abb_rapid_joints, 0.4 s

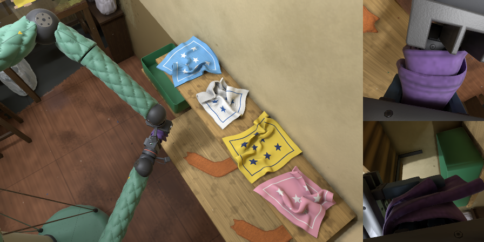R joints 13 12 -37 88 -119 -3 -134, 815 64 951, 83 55 6, 5 3 -100, 11. L joints 86 22 -122 87 80 -58 105, 809 61 930, 9 6 -99, -56 83 0, 44. Torso joints 930. Base. Camera 624 -424 2079, 23 37 -90, 83 -55 -2
T_ROB_R: MoveAbsJ [13.3,12.3,-37.4,88.1,-118.7,-3.3,-134.1], vmax, fine, tool0;
T_ROB_R: g_MoveTo 11.3;
T_ROB_L: MoveAbsJ [85.9,21.8,-122.0,86.6,79.9,-57.6,104.7], vmax, fine, tool0;
T_ROB_L: g_MoveTo 44.1;
Set_torso [929.5];
Set_base [0.0,0.0,0.0];

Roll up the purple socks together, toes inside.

T_ROB_R: MoveAbsJ [13.2,12.5,-37.5,88.3,-118.7,-3.5,-134.1], vmax, fine, tool0;
T_ROB_R: g_MoveTo 11.6;
T_ROB_L: g_MoveTo 43.8;
Set_base [0.0,-0.1,0.0];
